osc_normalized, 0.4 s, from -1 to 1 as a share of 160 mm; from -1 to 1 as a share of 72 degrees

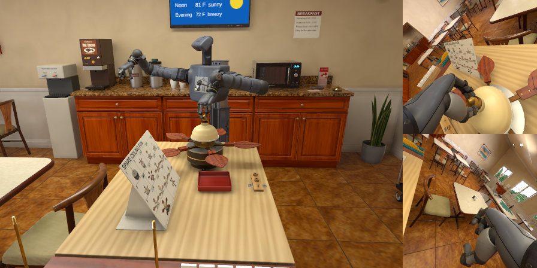R 519 -370 1174, 17 0 -99, 98 1 17, 29, tips 16 16 107, 16 77 108, 6 44 74, -10 40 66, -22 39 59. L 563 393 1039, -1 0 -100, -100 -9 1, 18, tips 15 -27 124, 23 -59 125, 6 -62 124, -11 -43 56, -22 -42 51. Base. Camera 1705 1344 1437, -72 -61 -32, -64 76 -1

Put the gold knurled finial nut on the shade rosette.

[0.000, 0.000, 0.000, 0.000, 0.000, 0.000, 0.38, 0.000, 0.000, 0.000, 0.000, 0.000, 0.000, 0.000, 0.000, 0.000, 0.000, 0.000, 0.000, 0.000, 0.000, 0.000, -0.008, 0.009, 0.002, -0.003, -0.004, -0.441, 0.93, -0.001, -0.033, -0.013, -0.003, 0.011, -0.002, -0.001, 0.006, -0.005, 0.000, 0.000, 0.000, 0.000, 0.000, 0.000, 0.000, 0.000, 0.000]
